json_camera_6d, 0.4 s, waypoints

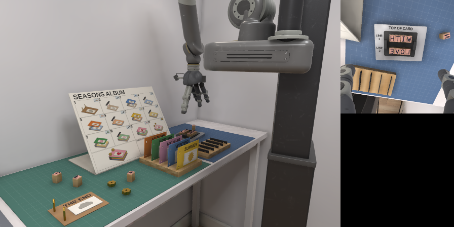R 110 -36 1192, 0 97 23, 50 -20 84, 152, tips 0 -93 176, 30 125 157, 0 90 178, -30 125 157. Base. Camera 1176, 1 -98 -20
{"arm": {"position": [0.110, -0.036, 1.192], "rotation": [-0.865, -0.112, 0.489, 0.502, -0.196, 0.843], "gripper": 0.152, "thumb": [0.000, -0.093, 0.176], "index": [0.030, 0.125, 0.157], "middle": [0.000, 0.090, 0.178], "ring": [-0.030, 0.125, 0.157]}, "base": [0.000, 0.000, 0.000]}

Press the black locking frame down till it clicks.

{"done": true}
